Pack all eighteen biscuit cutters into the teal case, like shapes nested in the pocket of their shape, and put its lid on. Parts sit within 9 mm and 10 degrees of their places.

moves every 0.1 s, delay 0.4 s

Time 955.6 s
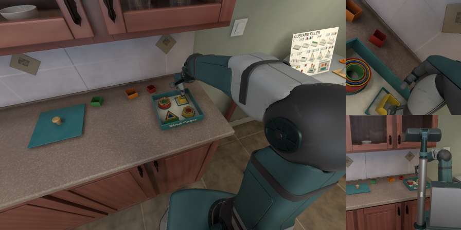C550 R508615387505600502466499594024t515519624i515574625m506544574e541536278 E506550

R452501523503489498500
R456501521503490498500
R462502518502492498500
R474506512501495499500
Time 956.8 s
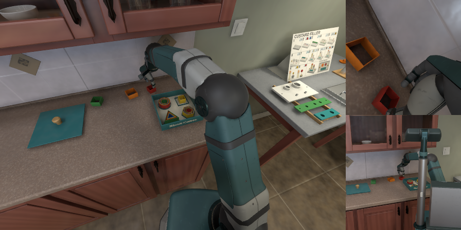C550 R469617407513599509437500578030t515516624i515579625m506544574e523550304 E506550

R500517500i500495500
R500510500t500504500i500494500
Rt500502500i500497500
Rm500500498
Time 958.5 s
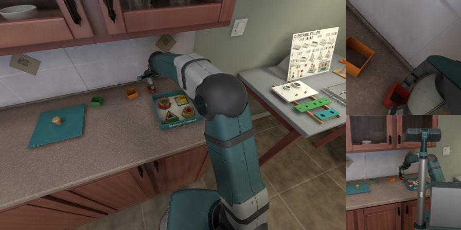C550 R469625407496600499461500592022t514521625i515571626m506543572e523551306 E506550

R500485500502493495500
R499482500502490493500
R499481499503489493500
R500481499503489493500
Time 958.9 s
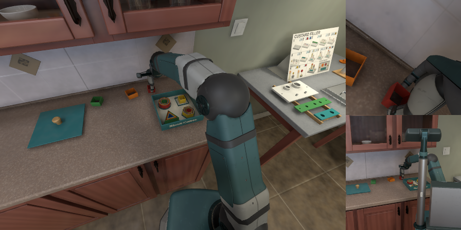C550 R470624407489599497472500596022t515521625i515571626m506543572e524551305 E506550

R503483497503491494500
R513489492502495496500
R525494486501499498500
R537497480500503499500
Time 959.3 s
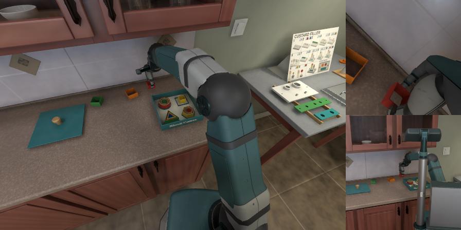C550 R470616407499600500458500591022t515521625i515571626m506543572e524550304 E506550

R544499476500505499500
R548500474500506500500
R549501474499507500500
R548501475499507500500
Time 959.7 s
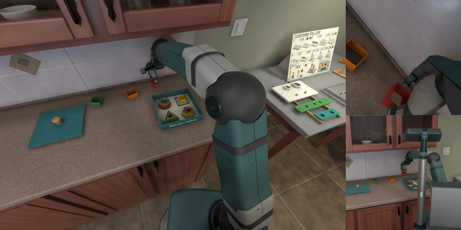C550 R477612403504600503453499588022t515521625i515571626m506543572e527546300 E506550

R545501478499507500500
R536501482499506500500
R527501488499504499500
R515500494499502499500
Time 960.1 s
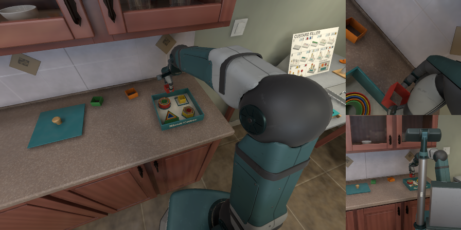C550 R497612392504600503461499592022t515521625i515571626m506543572e536539286 E506550

hold
hold
R502500501
R502501501500501500500
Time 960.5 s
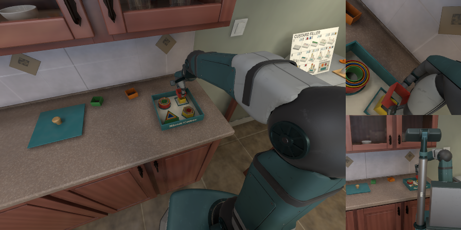C550 R510613385505600502468500595022t515521625i515571626m506543572e541536276 E506550

R501506501500502501500
R501511501500503502500
R501512501t501502499m500500499
R500511500
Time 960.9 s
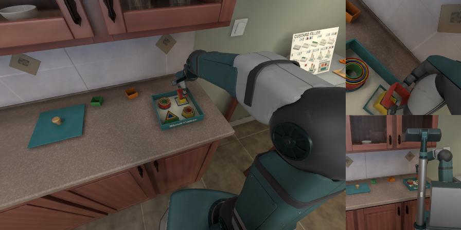C550 R511613385505600501469500595022t515521625i515571626m506543572e542536275 E506550

R500512500
R500513500
R500513501
R500511501i500499499
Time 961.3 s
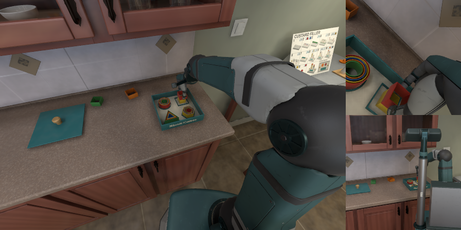C550 R511617385503600501472500596022t515520624i515571626m506544571e542536276 E506550

R500507500t500501500i500499500
Rt500499500i500501500
Rt500496500i500503500
Rt500495500i500504500
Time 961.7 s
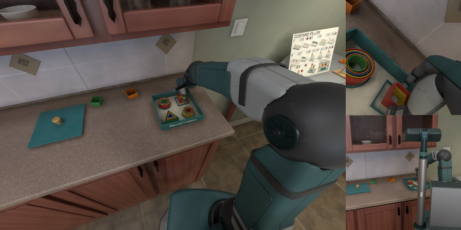C550 R511622385503600501472500596022t515520624i515571626m506544571e541536278 E506550

Rt500497500i500505500
Rt500501500i500503500m500500502
Rt500501500
Ri500499499m500500503
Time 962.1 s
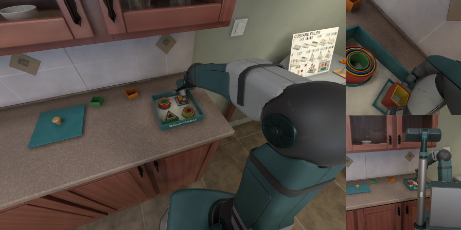C550 R511624385503600501472500596025t515518624i515573626m506543571e541537279 E506550

hold
Ri500499500
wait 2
R500489500
R499479500
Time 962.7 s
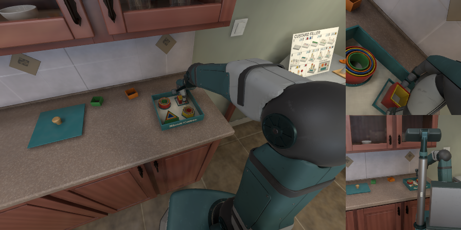C550 R511623385503600501472500596027t515517624i515576625m506543574e541537279 E506550

R494477499500497499500
R487482499500494498500t500494500i500506500
R479489500501490496500
R472496499502487496500
R465500499503485495500
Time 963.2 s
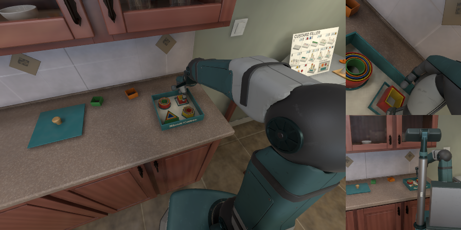C550 R510618385503600502471499596027t515517624i515576626m506543574e541536277 E506550

R461501498503484495500
R460500498503484495500
R459501497504483495500
R457500497505483495500
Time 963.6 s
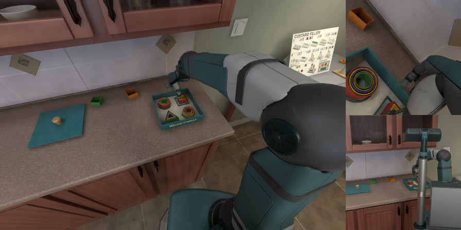C550 R501614385509600504456500590036t515512624i515582625m506543574e540536278 E506550

R457500496505484495500
R456500496505484496500
R455501496505484496500
R454501496506484496500
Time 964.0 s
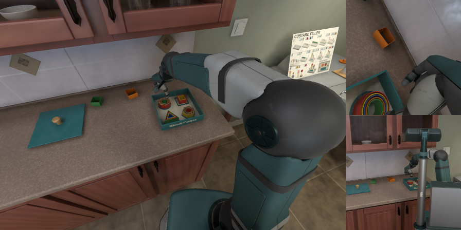C550 R485614385515598513435500576036t515511624i515582625m506543574e536538281 E506550

R454501496507484496500
R453501496507484496500
R451501496508484497500
R449501496508484497500
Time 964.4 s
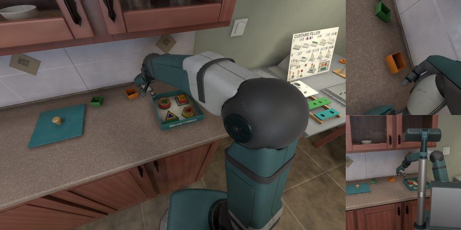C550 R467614384518596524419500559036t515511624i515582625m506543574e530540285 E506550

R448501495508484497500
R448501495509485498500
R447501495509486499500
R447500496509486499500
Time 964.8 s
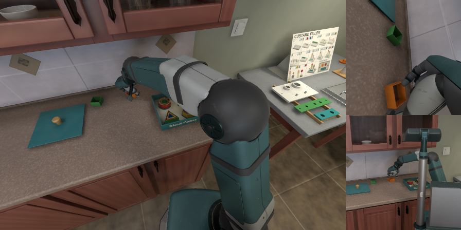C550 R449615384516592536409500540036t515511624i515582625m506543574e522543289 E506550

R448501496509487499500
R452501496509488500500
R459502496508490501500
R472505497505494501500
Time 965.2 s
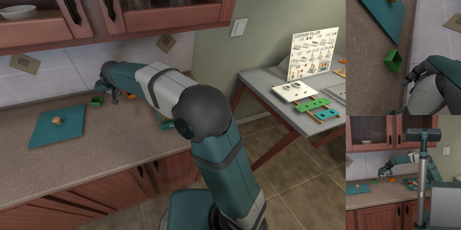C550 R424615383509585552401501516036t515511624i515582625m506543574e512549293 E506550

R484509498503497501500
R494507499
R498502499
hold
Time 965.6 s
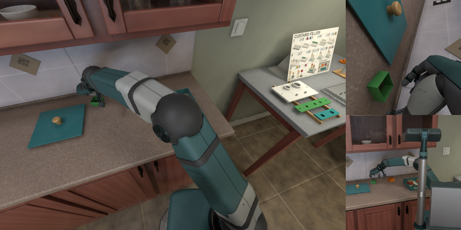C550 R405615382501578562400500500036t515511624i515582625m506543574e502556297 E506550

hold
R500508500
R500516500t500507500i500494500
R500519500i500489500
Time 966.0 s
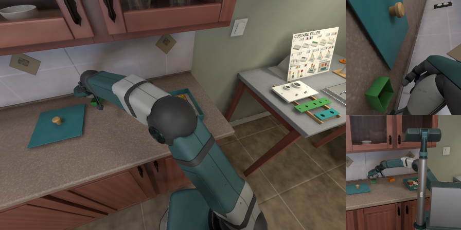C550 R402617382499577563400500499036t515511624i515582625m506543574e499559297 E506550

R500517500i500495500
R500510499t500504500i500495500
R500504499500499499500t500501500
Rm500500498
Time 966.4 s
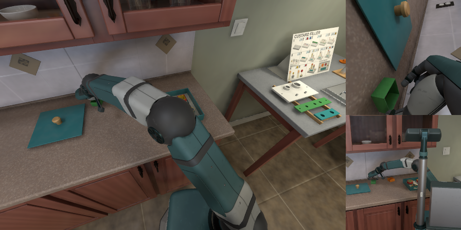C550 R402622382499578563400500499031t515515624i515578626m506543574e499559298 E506550

R500500500500500500500i501497499
Rm500500498
R500500501497502500500t501502500
R500499501493505500500
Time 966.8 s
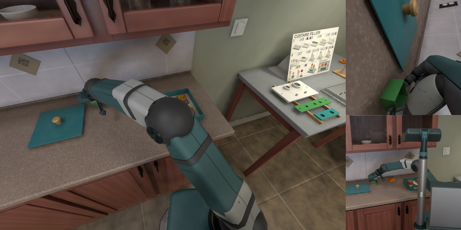C550 R402625382499577563400500498027t515517624i515574626m506543574e498560298 E506550

R500499502490508501500
R499499502488510501500
R499499502487511501500
R499499502487511502500
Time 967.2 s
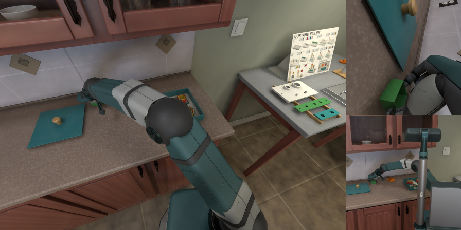C550 R402625382500579561400500500027t515516624i515573625m506543572e498561299 E506550

R500498503488512502500
R500499503488512503500
R500499503489513503500
R500499502489513504500
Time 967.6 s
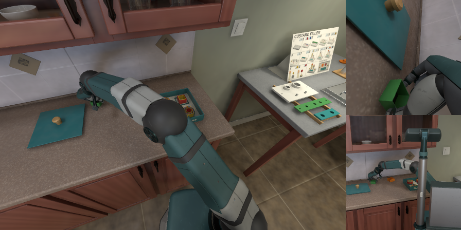C550 R402625382507589545401500515027t515516624i515573625m506543572e496564301 E506550

R500499502490513504500
R500499502490513504500
R501500502491514505500
R501500502491514505500
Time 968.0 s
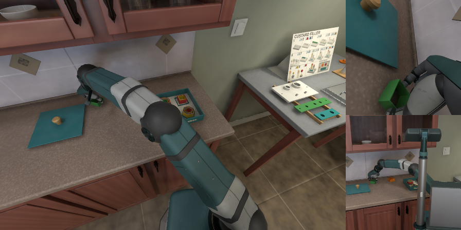C550 R402625383510596527406500533027t515516624i515573625m506543572e493569304 E506550

R501499502492514506500
R501500502492514506500
R502500501492514506500
R502500501493514507500
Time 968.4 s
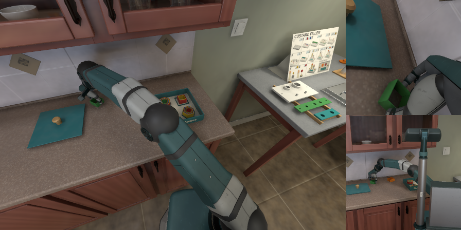C550 R402625383508599513413500549027t515516624i515573625m506543572e492573306 E506550

R502500501494513507500
R502499501494511506500
R501497501496507504500
R500493500499502501500
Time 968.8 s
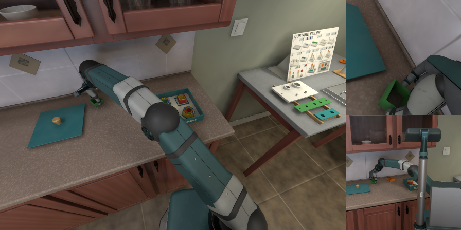C550 R402625383500600500425500566027t515516624i515573625m506543572e492573307 E506550

R500487500502496498500
R499483499504491495500
R499482499505489494500
R500481499505490495500
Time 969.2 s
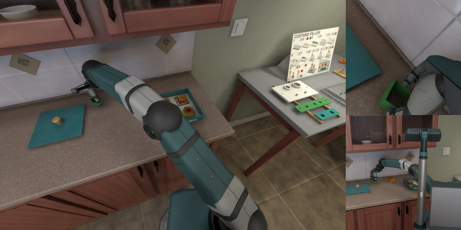C550 R402624383491599493437500578027t515516624i515573625m506543572e494571307 E506550

R504481499505491496500
R510484499505492496500
R523491500503497497500
R536496501501502499500
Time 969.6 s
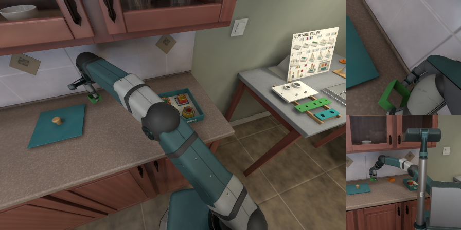C550 R402617383498600498428500569027t515516624i515573625m506543572e493573307 E506550

R547498501500505500500
R553499501500506500500
R555500501500507500500
R556500501499507499500
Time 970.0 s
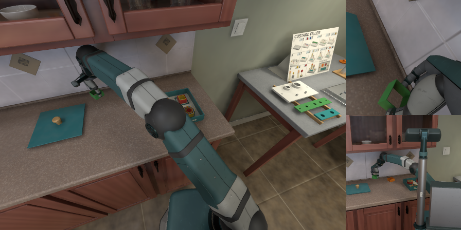C550 R409612383503600504423500564027t515516624i515573625m506543572e496568306 E506550

R556500502499507499500
R556500503500508499500
R556500503500508500500
R556500502500508499500
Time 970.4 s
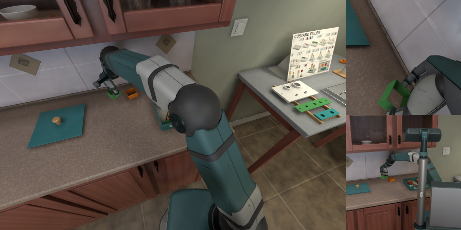C550 R431612383503600504429499571027t515516624i515573625m506543572e510553299 E506550

R556500502499509499500
R557500503499509499500
R557500503500509499500
R557500503500510500500
